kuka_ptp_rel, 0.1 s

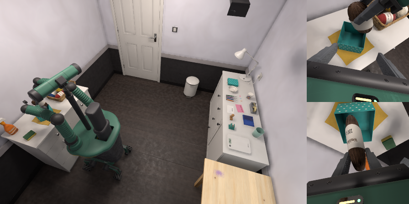R joints -4 18 7 69 15 69 134, 586 -41 283, 35 35 -87, -79 61 -7, 42. L joints 13 -10 17 105 34 56 -53, 475 43 291, 45 -45 -77, -71 -70 0, 110. Torso joints 478. Base. Camera -834 633 1447, 17 -64 -75, -97 -26 0

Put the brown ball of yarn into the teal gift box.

R: PTP_REL {A1 -0.66, A2 0.66, A3 -0.23, A4 -0.83, A5 0.09, A6 -0.21, A7 2.77}
R: GRIP(32.7)
L: PTP_REL {A1 -0.01, A2 -0.05, A3 0.01, A4 0.02, A5 -0.01, A6 0.00, A7 0.02}
